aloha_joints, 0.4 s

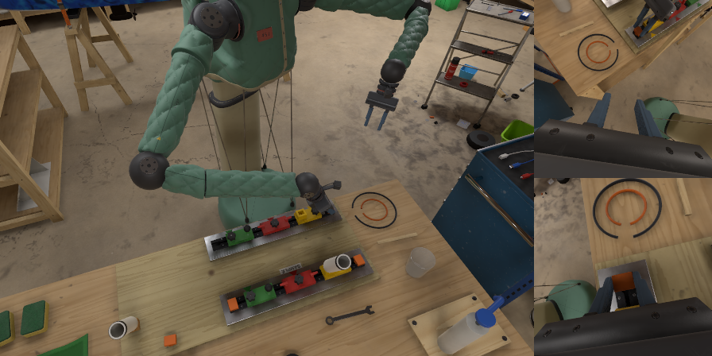R joints 53 57 -81 112 -111 45 -13, 675 -190 59, 21 48 -85, 92 -40 0, 35. L joints 67 58 -82 130 -107 59 0, 602 120 238, 16 -48 -86, -95 -32 0, 42. Torso joints 890. Base. Camera 1075 -865 1124, -48 43 -76, 67 74 -1
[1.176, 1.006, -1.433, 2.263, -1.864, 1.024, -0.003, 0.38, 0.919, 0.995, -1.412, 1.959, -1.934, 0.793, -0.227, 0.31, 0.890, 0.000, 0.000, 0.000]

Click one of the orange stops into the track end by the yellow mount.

[1.177, 1.005, -1.432, 2.260, -1.859, 1.025, -0.004, 0.38, 0.919, 0.991, -1.414, 1.957, -1.938, 0.806, -0.220, 0.22, 0.889, 0.000, 0.000, 0.000]
